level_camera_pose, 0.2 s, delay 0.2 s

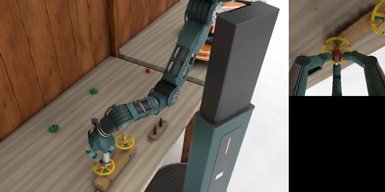R -142 907 723, -1 100 0, 99 1 -11, 23, tips 0 -22 152, 20 11 152, -13 8 151. Base. Camera 1855, 1 63 77, 100 -1 0
R464727431499600500599501489023t500500500i500500500m500500500 B500500500

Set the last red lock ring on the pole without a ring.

R471716446499600500598501481044t500491500i507504500m488507500
